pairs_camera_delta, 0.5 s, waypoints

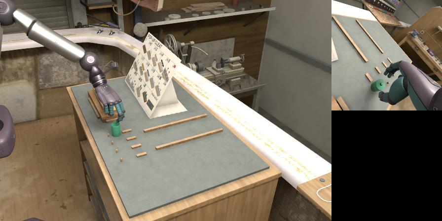R -209 21 1289, 0 85 53, 71 37 -60, 48, tips 14 15 124, 24 78 125, 7 78 126, -10 40 66, -21 39 60. Base. Camera 792, 0 -85 -52

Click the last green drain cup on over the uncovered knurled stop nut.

position x=+0 y=+44 z=+19 rotation rx=-0.2 ry=+0.7 rz=+0.2 thumb thumb_x=+0 thumb_y=+0 thumb_z=+0 index index_x=+0 index_y=+0 index_z=+0 middle middle_x=+0 middle_y=+0 middle_z=+0 ring ring_x=+0 ring_y=+0 ring_z=+0 little little_x=+1 little_y=+0 little_z=-1
